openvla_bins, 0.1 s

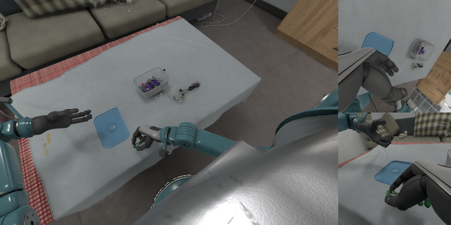R -133 132 504, -60 68 43, -63 -73 28, 6, tips 15 31 124, 16 60 126, 6 43 66. L -316 -1 446, 95 -32 -6, -11 -15 -98, 43, tips 15 -18 124, 21 -76 125, 4 -76 125. Camera 565, 0 -44 -90

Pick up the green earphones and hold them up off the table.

124 122 124 135 108 123 0 129 129 128 128 127 128 128 128 128 131 129 129 123 130 123 116 128 128 128 128 128 128 128 128 128
